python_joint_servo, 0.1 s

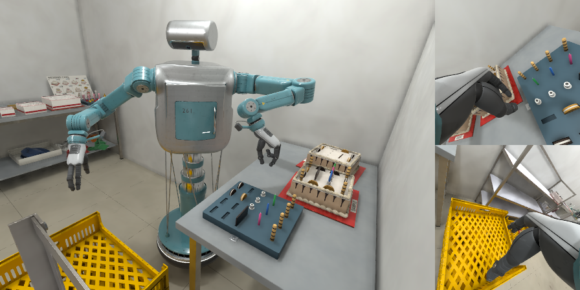R joints -37 45 36 123 54 -57 2, 325 -465 34, 0 0 -100, 100 0 0, 96, tips 15 -12 123, 21 106 124, 4 106 125. L joints 100 45 -106 126 57 -104 133, 441 247 134, 0 1 -100, -61 -79 -1, 9, tips 15 -30 124, 16 -64 125, 6 -44 74. Torso joints 315. Base. Camera 1135 -107 506, -90 20 -38, 19 98 5
right.servo_j([-0.638, 0.783, 0.637, 2.148, 0.942, -1.000, 0.038])
right.gripper.move(0.096)
right.move_thumb(0.015, -0.012, 0.123)
right.move_index(0.021, 0.106, 0.124)
right.move_middle(0.004, 0.106, 0.125)
left.servo_j([1.748, 0.787, -1.857, 2.193, 0.994, -1.807, 2.317])
left.gripper.move(0.009)
left.move_thumb(0.015, -0.030, 0.124)
left.move_index(0.016, -0.064, 0.125)
left.move_middle(0.006, -0.044, 0.074)
torso.move(0.315)
base.move(0.000, 0.000, 0.000)

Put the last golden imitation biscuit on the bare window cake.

right.servo_j([-0.636, 0.782, 0.632, 2.144, 0.941, -0.996, 0.036])
left.servo_j([1.683, 0.638, -1.860, 2.084, 0.938, -1.759, 2.307])
left.move_index(0.015, -0.064, 0.125)
torso.move(0.316)
